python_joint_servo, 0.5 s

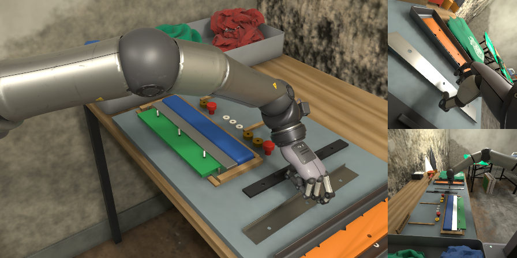R joints 112 37 27 67 -88 -67 117, 562 -407 40, 0 0 -100, 0 -100 0, 31, tips 13 10 91, 13 69 92, 5 37 63, -8 34 55. Torso joints 747. Base. Camera 85 -756 582, 44 69 -57, 83 -55 -3
arm.servo_j([1.958, 0.649, 0.466, 1.174, -1.542, -1.174, 2.034])
arm.gripper.move(0.031)
arm.move_thumb(0.013, 0.010, 0.091)
arm.move_index(0.013, 0.069, 0.092)
arm.move_middle(0.005, 0.037, 0.063)
arm.move_ring(-0.008, 0.034, 0.055)
torso.move(0.747)
base.move(0.000, 0.000, 0.000)

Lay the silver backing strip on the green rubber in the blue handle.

arm.servo_j([1.903, 0.632, 0.463, 1.148, -1.549, -1.126, 2.023])
arm.move_ring(-0.008, 0.034, 0.056)
